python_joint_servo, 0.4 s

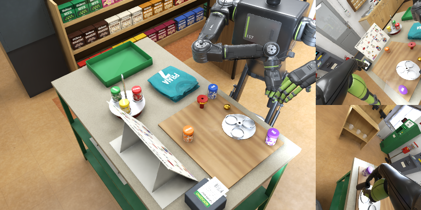R joints 79 -5 -88 115 -135 87 -114, 296 176 978, 7 -5 -100, 65 76 1, 8, tips 16 31 124, 16 62 125, 7 45 63, -10 43 56, -22 41 51. L joints 94 61 -56 99 98 -90 2, 466 271 1202, -1 0 -100, -77 64 1, 96, tips 15 12 123, 21 -106 124, 4 -106 125, -13 -107 122, -28 -104 102. Torso joints 439. Base. Camera 1328 368 1955, -53 -44 -73, -60 80 -6
right.servo_j([1.383, -0.095, -1.532, 1.999, -2.357, 1.526, -1.986])
right.gripper.move(0.008)
right.move_thumb(0.016, 0.031, 0.124)
right.move_index(0.016, 0.062, 0.125)
right.move_middle(0.007, 0.045, 0.063)
right.move_ring(-0.010, 0.043, 0.056)
right.move_little(-0.022, 0.041, 0.051)
left.servo_j([1.647, 1.062, -0.979, 1.729, 1.715, -1.572, 0.029])
left.gripper.move(0.096)
left.move_thumb(0.015, 0.012, 0.123)
left.move_index(0.021, -0.106, 0.124)
left.move_middle(0.004, -0.106, 0.125)
left.move_ring(-0.013, -0.107, 0.122)
left.move_little(-0.028, -0.104, 0.102)
torso.move(0.439)
base.move(0.000, 0.000, 0.000)

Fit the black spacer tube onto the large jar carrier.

right.servo_j([1.587, 0.045, -1.498, 2.106, -2.174, 1.546, -1.837])
right.gripper.move(0.000)
right.move_thumb(0.018, 0.044, 0.120)
right.move_index(0.017, 0.050, 0.121)
right.move_little(-0.021, 0.041, 0.050)
left.servo_j([1.644, 1.064, -0.979, 1.732, 1.714, -1.569, 0.030])
torso.move(0.440)
